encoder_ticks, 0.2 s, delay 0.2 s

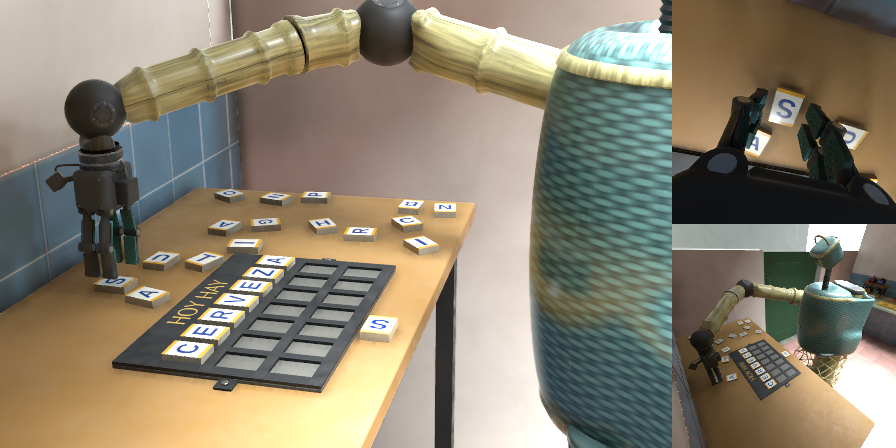R joints 106 -6 72 68 112 79 47, 768 298 44, 1 0 -100, 38 -92 0, 52. Torso joints 545. Base. Camera -321 1038 508, 62 -72 -31, -76 -65 -3
3252,1979,2867,2821,3322,2942,2582,52,545,0,0,2048

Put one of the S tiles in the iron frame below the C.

3248,1981,2864,2823,3318,2936,2583,52,545,0,0,2048
